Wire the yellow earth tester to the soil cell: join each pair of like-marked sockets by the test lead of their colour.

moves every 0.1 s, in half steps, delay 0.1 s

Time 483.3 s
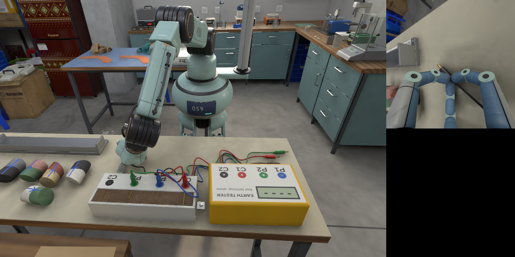C534 R442626392457579543556561444005t500490631i509505633m490505633e487527433

Rt500500501
Rm505498496
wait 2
R501498502
R501492502
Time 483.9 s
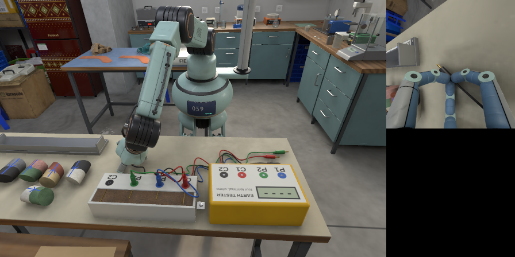C534 R442626392457579543556561444005t500489631i509505633m490505633e487527433

R500484500
R500478500
R500472500i494499496m506499496
R499470498
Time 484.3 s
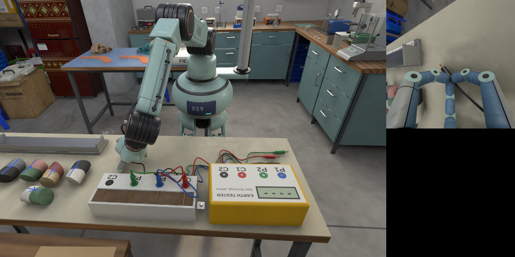C534 R443623392457579544556562444006t500489632i509504633m490504633e487525434

R500472500
R500476500
R500486500
hold
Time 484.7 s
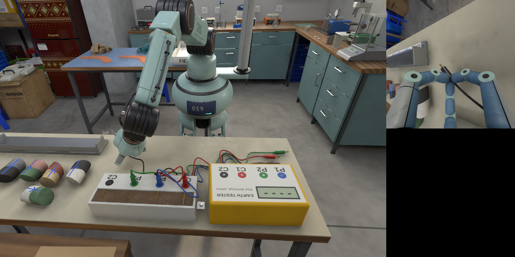C534 R443617392457579544556561444006t500489632i509505633m490505633e487521436

hold
R502488496493502497500
R506472491485504491500
R512452485470508479500
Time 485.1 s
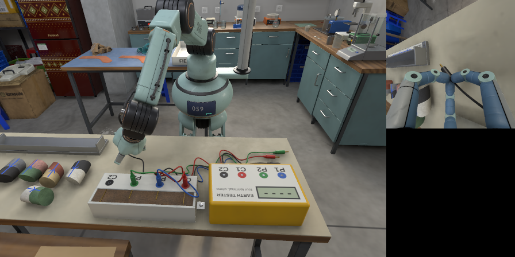C534 R443615391458580542556560443006t500489632i509505633m490505633e487519436

R515438479455510467500
R510424475448512460500
R502420470445512459500
R491430461445512459500
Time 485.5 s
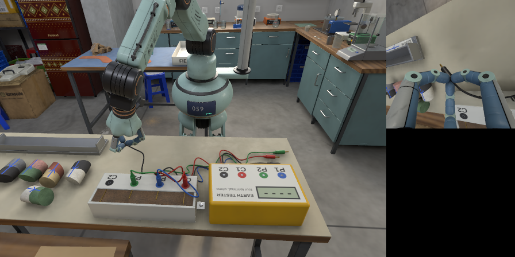C534 R446601385483598514561521424006t500489632i509505633m490505633e483499451

R481444445444512458500
R480468429444512458500
R486494423445512459500
R490514423446512461500
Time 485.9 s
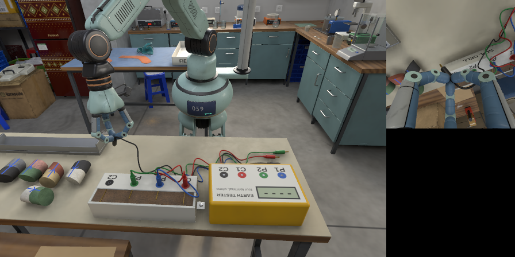C534 R444591374509597479555477419005t500489632i509505633m490505633e477496456

R491524432448512464500
R491530453463510476500i494500496
R493532474480506487500
R498524487490502492500
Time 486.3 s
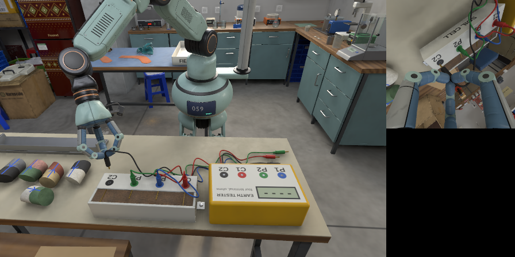C534 R443594359528580447538440430005t500489632i509505633m490505632e469503455

R500514493496500498500t500502499i496498498m504498498
R501506497t500501499i497498498m503499498
hold
Rt500501500m504499498
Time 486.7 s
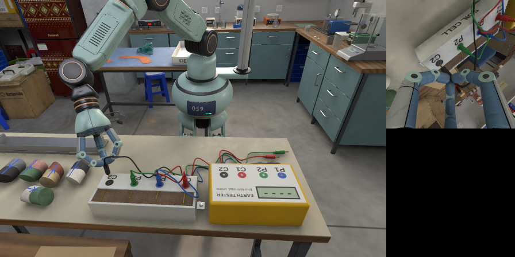C534 R443598357530577444536436432005t500490631i509505633m490505633e467506453

hold
hold
hold
hold
